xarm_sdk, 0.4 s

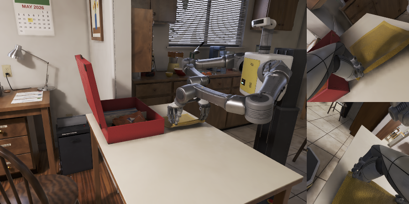R 425 132 57, -2 3 -100, -39 92 4, 0, tips 17 43 135, 26 54 136, 6 55 136, -11 52 131. L 609 206 57, 0 0 -100, -39 92 0, 0, tips 17 -40 136, 26 -53 135, 10 -56 137, -12 -52 131. Base. Camera 749 1310 522, -1 -95 -30, -100 0 3
right.set_servo_cartesian([425.5, 131.7, 56.9, 178.0, -0.1, -157.0])
right.set_gripper_position(0)
right.move_thumb(17.2, 42.9, 134.8)
right.move_index(26.1, 54.4, 135.8)
right.move_middle(5.7, 55.0, 136.4)
right.move_ring(-11.3, 52.0, 131.4)
left.set_servo_cartesian([608.9, 206.3, 56.8, -179.7, 0.0, -156.9])
left.set_gripper_position(0)
left.move_thumb(16.7, -40.0, 135.5)
left.move_index(25.7, -52.7, 135.3)
left.move_middle(9.7, -56.1, 137.3)
left.move_ring(-11.5, -51.6, 130.9)
base.move(0.0, 0.0, 0.0)

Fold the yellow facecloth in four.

right.set_servo_cartesian([429.6, 122.6, 66.4, 176.6, 0.0, -157.0])
right.set_gripper_position(4)
right.move_thumb(20.9, 75.9, 119.2)
right.move_index(20.5, 34.9, 127.2)
right.move_middle(5.7, 43.5, 130.0)
right.move_ring(-11.3, 51.6, 131.3)
left.set_servo_cartesian([612.6, 197.3, 67.4, -181.7, 0.4, -156.9])
left.move_thumb(21.5, -76.8, 118.6)
left.move_index(20.0, -36.2, 127.5)
left.move_middle(5.6, -41.8, 129.9)
left.move_ring(-11.5, -51.5, 130.9)
base.move(0.2, 0.1, 0.0)
